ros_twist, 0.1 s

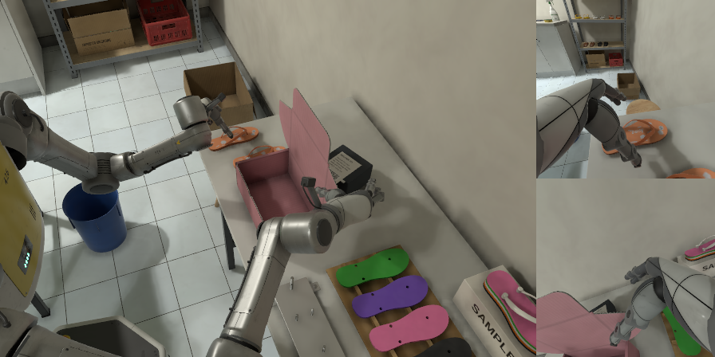R 797 31 263, 14 85 -50, 99 -16 0, 104, tips 9 -10 133, 26 112 135, 6 113 135, -10 44 71. L 573 510 89, 55 12 -83, 27 -96 4, 104, tips 9 10 133, 26 -112 135, 6 -113 135, -10 -43 71. Base. Camera 489 -622 1063, 13 66 -74, 98 -20 0

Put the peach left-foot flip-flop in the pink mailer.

right_twist: {linear: {x: 0.000, y: 0.000, z: 0.000}, angular: {x: 0.00, y: 0.00, z: 0.00}}
right_gripper: {position: 0.104}
right_thumb: {thumb_x: 0.000, thumb_y: 0.000, thumb_z: 0.000}
right_index: {index_x: 0.000, index_y: 0.000, index_z: 0.000}
right_middle: {middle_x: 0.000, middle_y: 0.000, middle_z: 0.000}
right_ring: {ring_x: 0.000, ring_y: 0.000, ring_z: 0.000}
left_twist: {linear: {x: 0.020, y: 0.014, z: -0.040}, angular: {x: 0.00, y: 0.00, z: 0.00}}
left_gripper: {position: 0.102}
left_thumb: {thumb_x: 0.010, thumb_y: -0.048, thumb_z: 0.009}
left_index: {index_x: 0.000, index_y: 0.041, index_z: 0.010}
left_middle: {middle_x: 0.000, middle_y: 0.030, middle_z: 0.000}
left_ring: {ring_x: 0.000, ring_y: 0.000, ring_z: 0.000}
cmd_vel: {linear: {x: 0.000, y: 0.000}, angular: {z: 0.00}}
